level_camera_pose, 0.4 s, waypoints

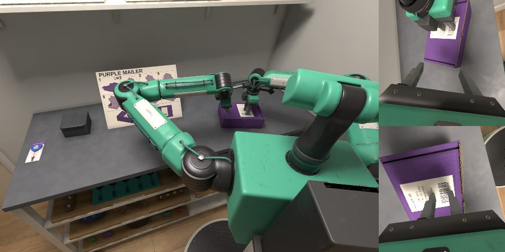R 349 656 863, -1 100 0, 3 0 -100, 28. L 214 559 800, 30 79 53, 3 55 -84, 80. Base. Camera 747, 3 67 74, 100 -4 0
R587664466499600500503500400028 L554640450530579553503555416080 B500500500

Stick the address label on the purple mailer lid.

R587668466499600500503500400028 L549638450529582549503550414080
